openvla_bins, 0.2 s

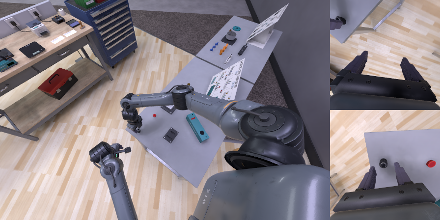R -191 124 884, 1 48 88, 49 -77 41, 53. L -256 266 709, 3 44 90, 5 90 -44, 94. Base. Camera 897, 0 -47 -88

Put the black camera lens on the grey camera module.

126 137 139 130 126 129 144 128 128 128 128 128 128 255 128 128 128
